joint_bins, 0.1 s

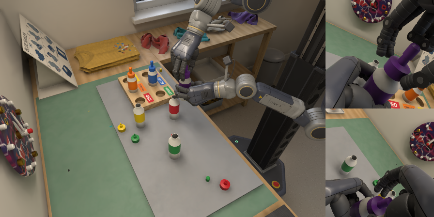R joints 51 97 -85 119 69 -66 51, 450 -113 260, 2 -1 -100, 92 39 1, 39, tips 15 20 124, 24 74 125, 6 74 126, -10 40 66, -22 39 59. L joints -15 5 -26 105 -4 -37 83, 454 -134 184, 21 -90 -38, -97 -23 1, 17, tips 15 -28 123, 24 -58 124, 7 -62 124, -10 -43 56, -22 -42 51. Torso joints 630. Base. Camera 805 423 731, -31 -63 -71, -89 45 -1

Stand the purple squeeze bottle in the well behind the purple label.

132 122 131 120 149 135 81 103 128 128 128 128 128 128 128 128 128 128 128 128 128 128 128 139 133 129 123 174 121 85 5 128 128 128 128 128 128 128 128 128 128 128 128 128 128 128 128 128 128 128
